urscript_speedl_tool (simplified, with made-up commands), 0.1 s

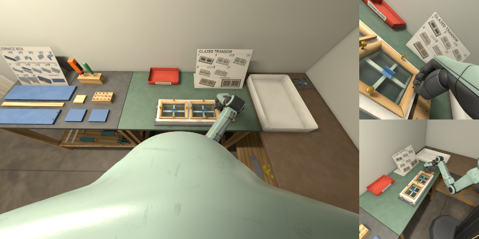R 278 712 480, 10 99 4, 0 -4 100, 0, tips 19 46 148, 31 63 149, 8 67 149, -13 52 68. Base. Head 0 62. Camera 814, 0 88 47, 100 0 0

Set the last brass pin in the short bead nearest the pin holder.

speedl(in_tool([0.004, 0.002, 0.011, 0.00, 0.00, 0.00]), a=5)
rq_move(255)
set_thumb([-0.006, -0.034, 0.015])
set_index([0.000, 0.010, 0.004])
set_middle([0.001, 0.024, 0.009])
set_ring([0.000, 0.000, 0.000])
set_base([0.000, 0.000, 0.00])
set_head([0.00, 0.00])
